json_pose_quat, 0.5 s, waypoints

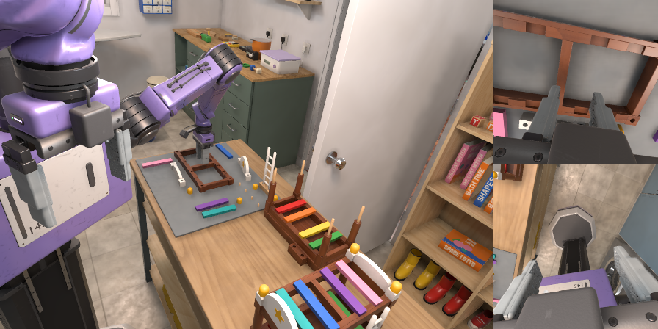R 348 -90 544, 0 0 -100, 0 -100 0, 94. L -13 654 80, 2 -3 -100, 87 -50 3, 40. Base. Camera 644 -273 793, -37 76 -54, 87 49 10
{"right": {"position": [0.348, -0.090, 0.544], "rotation": [0.000, -1.000, 0.001, 0.000], "gripper": 0.094}, "left": {"position": [-0.013, 0.654, 0.080], "rotation": [0.019, 0.866, 0.500, 0.002], "gripper": 0.040}, "base": [0.000, 0.000, 0.000]}

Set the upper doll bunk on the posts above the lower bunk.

{"left": {"position": [-0.028, 0.668, 0.070], "rotation": [-0.001, 0.866, 0.500, 0.000]}}
